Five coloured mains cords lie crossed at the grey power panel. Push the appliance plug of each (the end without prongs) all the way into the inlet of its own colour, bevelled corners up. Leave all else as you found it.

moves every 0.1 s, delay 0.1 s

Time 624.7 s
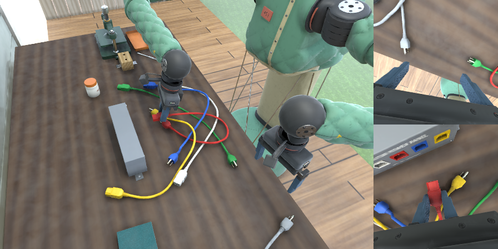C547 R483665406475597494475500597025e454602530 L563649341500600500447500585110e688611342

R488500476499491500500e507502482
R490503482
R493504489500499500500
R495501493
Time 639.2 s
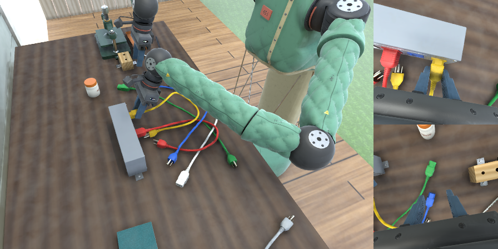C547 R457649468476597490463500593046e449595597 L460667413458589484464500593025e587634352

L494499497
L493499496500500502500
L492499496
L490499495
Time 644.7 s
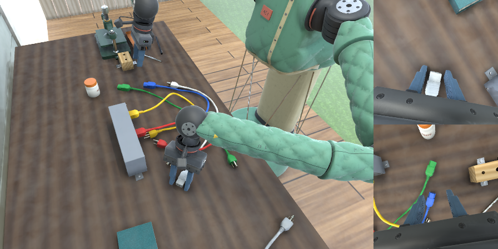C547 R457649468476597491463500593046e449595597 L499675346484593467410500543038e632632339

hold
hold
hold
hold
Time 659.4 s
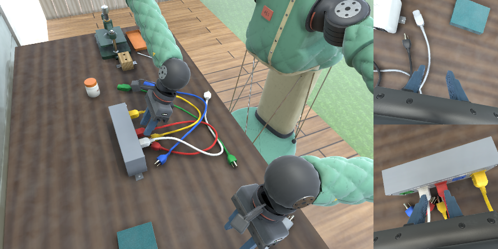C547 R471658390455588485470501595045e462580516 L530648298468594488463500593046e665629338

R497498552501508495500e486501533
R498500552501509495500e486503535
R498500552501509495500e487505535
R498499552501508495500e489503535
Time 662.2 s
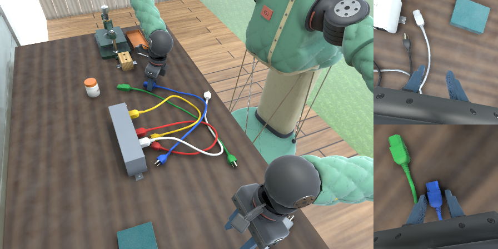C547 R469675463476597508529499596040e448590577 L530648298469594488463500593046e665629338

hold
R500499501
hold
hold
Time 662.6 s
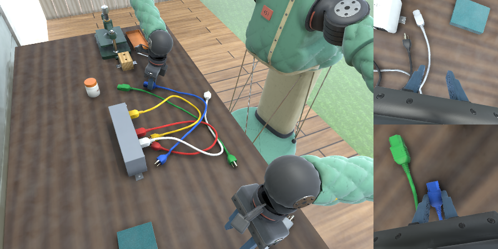C547 R469675463476597508529499596025e448590576 L530648298469594488463500593046e665629338

hold
R501492501500499500500
R502484500500497500500
R503476494500493500500
R504472485500490500500
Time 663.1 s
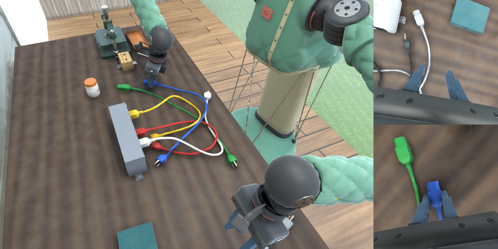C547 R469673463476597508527499596025e448589577 L530648298469594488463500593046e665629338

R505476472500488500500e502489474
R505483461499486500500e503493463
R504488454499485500500e503499459
R504490451500485500500e504502455
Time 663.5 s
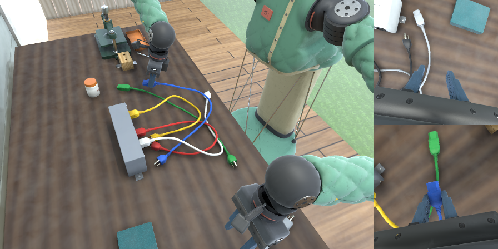C547 R471662448475597503506499600025e449583568 L530648298469594488463500593046e665629338

R504492451500485500500e506502454
R505492451499485500500e507503456
R504491451499485500500e509503455
R504491451499485500500e510505455 L500497502
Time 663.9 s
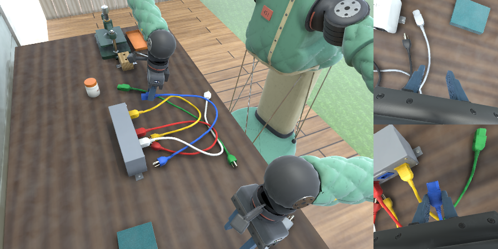C547 R472660429475597498487498599025e451583550 L530648298469594488463500593046e665629338

R503495457499487500500e509508462
R500500464499490500500e508510468 L500498502
R496506475499493500500e506513475
R494511486499496500500e504514482
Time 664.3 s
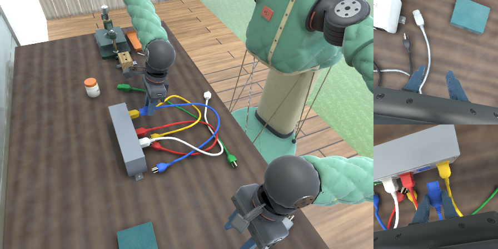C547 R472658409476597493467499594025e454584535 L530648298469594488463500593046e665629338

R492514494e502514488
R492514497
R494511499
R497508500 L501498501
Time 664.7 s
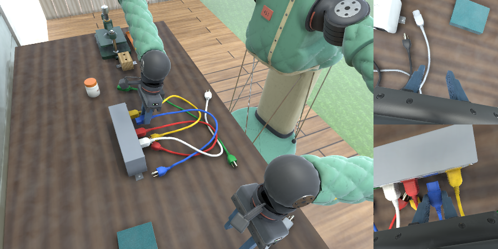C547 R469664404477597492464499593025e455587531 L530648298469594488463500593046e665628338

hold
R500499501
hold
hold
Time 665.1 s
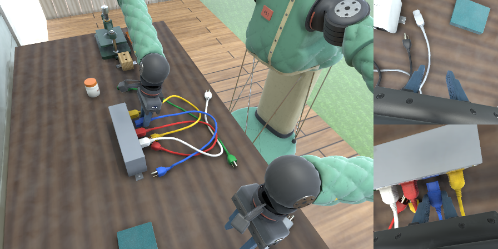C547 R468667404477597492464499593025e455589531 L530648298468594488463500593046e665628338

R498498501
R497498500
R496498500
R496498500
R495498500
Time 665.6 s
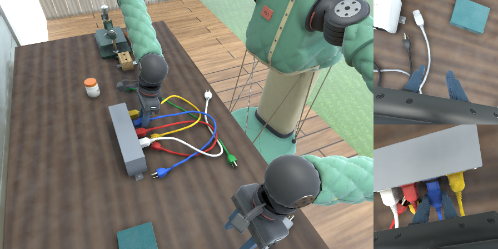C547 R467667403477597492464499593025e455589531 L530648298469594488463500593046e665628338

R495499499
R495499499
R495498499
R496498500
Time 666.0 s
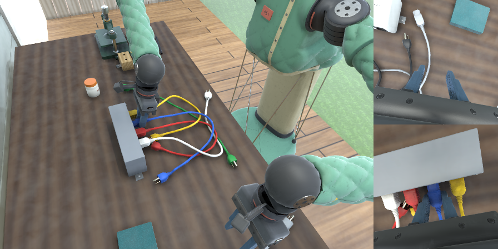C547 R465667403477597492464500593025e455590530 L530647298468594488463500593046e665628338

hold
hold
R495499500499500501500
R492499499
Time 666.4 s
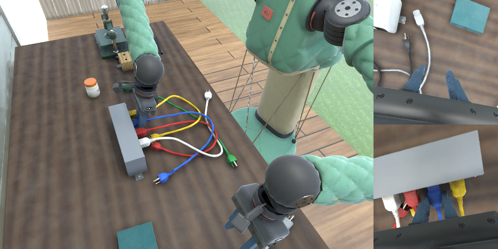C547 R464667402477597492464499593025e455590530 L530648298469594488463500593046e665629338

R491498498499500501500
R490498498499500502500
R489499497
R487498496
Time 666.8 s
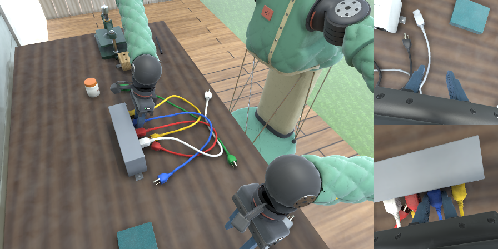C547 R463667402478597492463499593025e455591530 L530647298468594488463500593046e665629338

hold
hold
hold
hold
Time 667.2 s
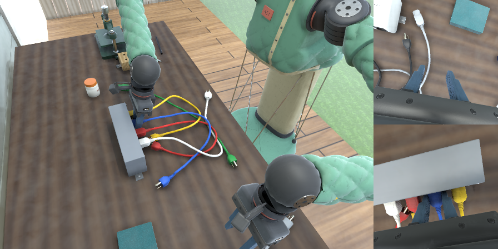C547 R462667401478597492463499593025e455591529 L530647298468594488463500593046e665629338

hold
R495499500499500502510e502500495
R500499502499500501500e502499495
R501499502
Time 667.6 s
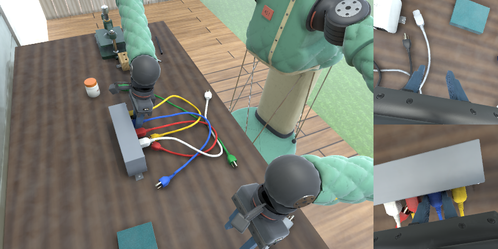C547 R462667401478597492463499593025e455591529 L530648298469594488463500593046e664629338

hold
R502495502
R502494502 L502497502
R502489502
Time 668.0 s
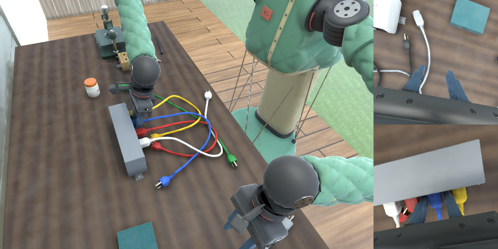C547 R462667401477597491463500593035e455590530 L530648298469594488463500593046e665629338

R502483503500501500500
R500479507500503500500 L500498501
R497477513500505500511
R492478525500508500500e497491513
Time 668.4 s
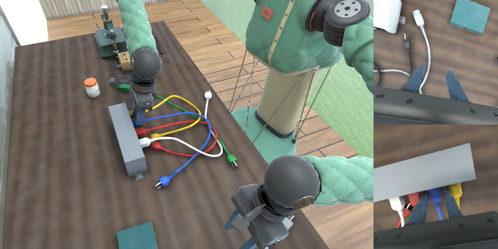C547 R462662402477597492464500593035e455587532 L530648298469594488463500593046e665629338

R487482538500512500500e494491524
R483489547500513500500e491497534
R482496550500512500500e491502536 L500498502
R481498552500513500500e492502538
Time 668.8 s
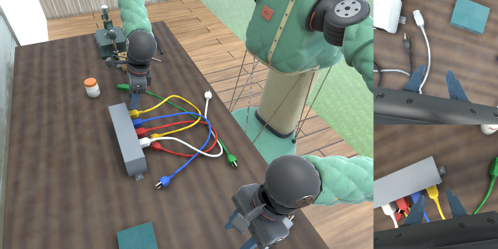C547 R458654415475597495478500598046e452582545 L530648298468594488463500593046e665628338

R482499551500513500500e494501536
R482500550500512500500e495503537 L501498501
R482503550501513500500e496505535
R484514547501513500500e496512532
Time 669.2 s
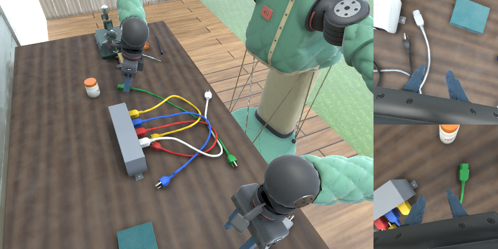C547 R449654440474597500499500600046e449581565 L530648298468594488463500593046e665629338

R487523539500512500500e497515522
R489525530500510500500
R494520520500507500500
R498510510
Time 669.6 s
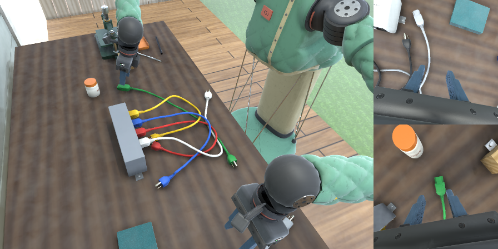C547 R443663457475597504517500598046e449585579 L530648298469594488463500593046e665629338

hold
R500499501
hold
R500499502
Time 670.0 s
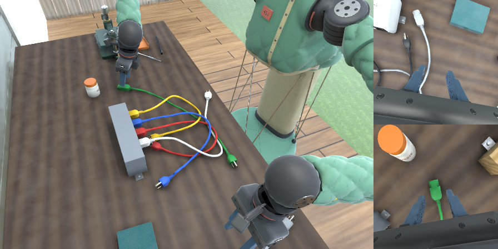C547 R443666459475597505520500598046e448587581 L530648298468594488463500593046e665629338

hold
R500501501500501500494
R500507501
R500513501500500499500 L500498501
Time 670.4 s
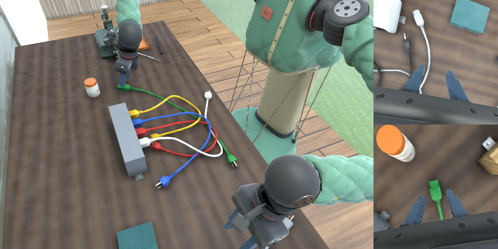C547 R443666459475597505521500598046e448587581 L530648298469594488463500593046e665629338

R499518501
R499517501
R501512501e499507492
R501506501
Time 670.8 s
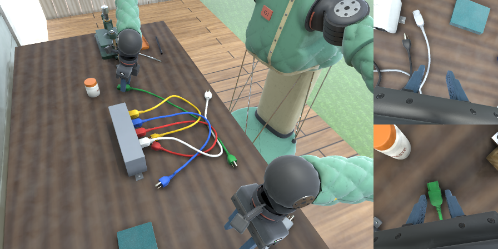C547 R442674459476597506521499598040e448591580 L530648298469594488463500593046e665629338

R501501501
hold
R500499501500500500475
hold
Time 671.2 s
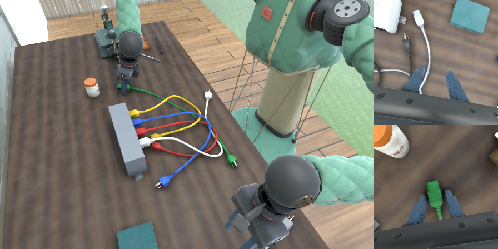C547 R443675459476597506521499598040e448592579 L530648298468594488463500593046e665629338

hold
hold
hold
hold
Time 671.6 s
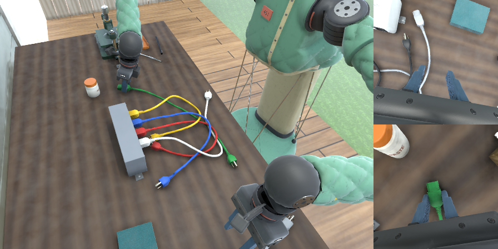C547 R442676459476597506521499598025e448592579 L530648298469594488463500593046e665629338

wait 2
R502491501499499500500
R504483500499498500500
R509475495500496500500
R515471489500494500500e501489486
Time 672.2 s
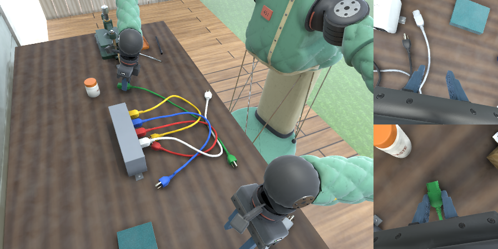C547 R443673459476597505520500598025e448590580 L530648298469594488463500593046e665629338

R524474480500492500500e502487474
R532480472500492500500e502491465 L501498501
R536484466500492500500e503494458
R535487465500492500500e504496456
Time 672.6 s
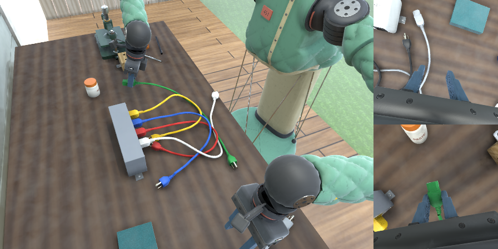C547 R453662450475597502508500600025e449584572 L530648298469594488463500593046e665629338

R530491462500492500500e505499454
R526493458499492500500e506503452
R521496456499493500500e508505451 L500498502
R519498454499492500500e510506449
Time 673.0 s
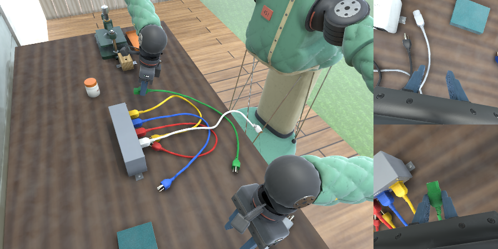C547 R466658432475597500496499600025e450582554 L530648298469594488463500593046e665629338

R518499452499492500500e512507449
R518498451499492500500e515506447
R519498451499492500500
R519498451499492500500
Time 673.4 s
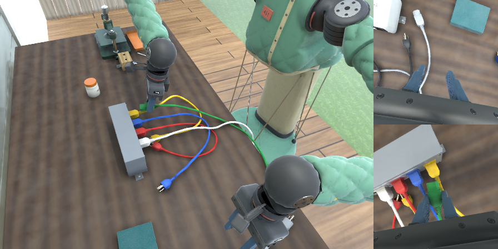C547 R472658413475597497486500599025e455583533 L530648298469594488463500593046e665629338

R517499453499492500500
R517498453499492501500e522508452
R516499455499493501500e524506453
R514501460500493500500
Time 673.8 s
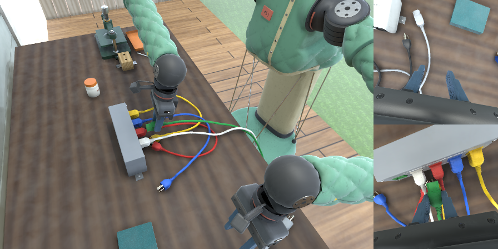C547 R481658388476597493472500596025e463585514 L530648298469594488463500593046e665629338

R507506470500495500500
R499510480499497501500
R493514489
R492514496
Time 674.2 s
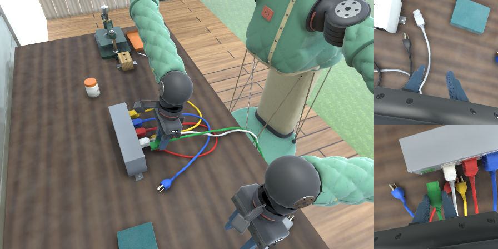C547 R484661374476597492465499594025e469588501 L530648298469594488463500593046e665629338

R493511499
R495506500
R498502500
L501498501
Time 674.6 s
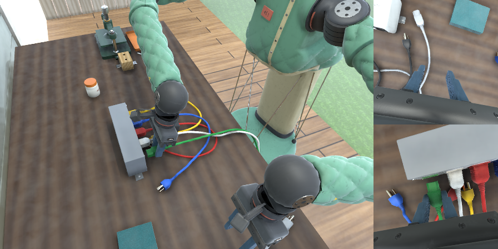C547 R481667372476597491464499593025e469592500 L530648298469594488463500593046e665629338

hold
hold
hold
hold
